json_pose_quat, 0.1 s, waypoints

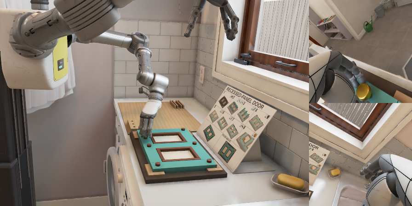R 627 -317 527, 0 0 -100, 99 -11 0, 104, tips 9 -10 133, 25 112 135, 7 113 135, -11 113 131. L 474 37 75, 0 0 -100, 36 93 1, 35, tips 14 -25 134, 25 -76 135, 6 -76 135, -12 -77 132. Base. Camera 423 -1147 560, 7 96 -28, 100 -6 5
{"right": {"position": [0.627, -0.317, 0.527], "rotation": [0.002, -0.743, -0.669, 0.001], "gripper": 0.104, "thumb": [0.009, -0.010, 0.133], "index": [0.025, 0.112, 0.135], "middle": [0.007, 0.113, 0.135], "ring": [-0.011, 0.113, 0.131]}, "left": {"position": [0.474, 0.037, 0.075], "rotation": [0.001, 0.181, 0.984, 0.002], "gripper": 0.035, "thumb": [0.014, -0.025, 0.134], "index": [0.025, -0.076, 0.135], "middle": [0.006, -0.076, 0.135], "ring": [-0.012, -0.077, 0.132]}, "base": [0.000, 0.000, 0.000]}

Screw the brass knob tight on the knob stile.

{"right": {"position": [0.626, -0.317, 0.528], "rotation": [0.000, -0.740, -0.673, 0.002]}, "left": {"position": [0.472, 0.038, 0.074], "rotation": [0.003, 0.185, 0.983, 0.003], "gripper": 0.036, "thumb": [0.015, -0.026, 0.134], "ring": [-0.012, -0.076, 0.131]}}
